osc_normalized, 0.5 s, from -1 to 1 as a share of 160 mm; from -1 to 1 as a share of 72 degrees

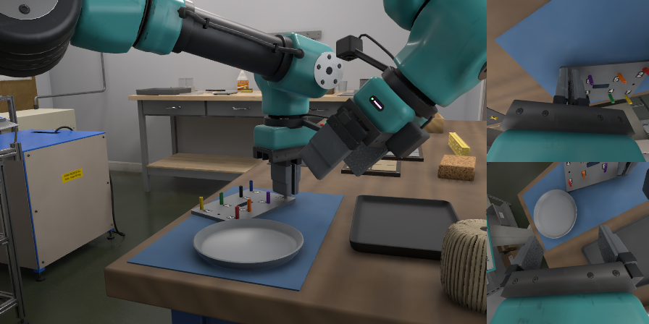R 703 -133 113, -13 67 -73, 98 -1 -18, 94. L 825 18 28, 0 0 -100, -95 30 0, 5. Camera 249 -349 224, 77 60 -22, 62 -79 -2

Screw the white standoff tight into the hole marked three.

[0.000, 0.000, 0.000, 0.000, 0.000, 0.000, -1.00, 0.000, 0.000, 0.000, 0.000, 0.002, -0.797, 0.91]
